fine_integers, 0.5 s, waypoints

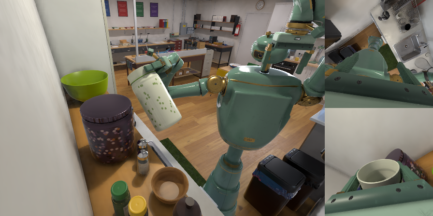R 424 -552 252, 90 -43 -1, -34 -68 -65, 95. L 281 -52 278, 0 0 -100, 0 -100 0, 110. Camera 944 -354 449, -84 -18 -52, -22 97 2
42446,-55166,25188,-17753,11508,-20689,9542,28082,-5195,27789,31399,40,1,11000

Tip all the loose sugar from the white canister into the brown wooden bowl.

51571,-47089,22325,-15654,12024,-18474,8549,28082,-5198,27790,31389,39,-2,11000
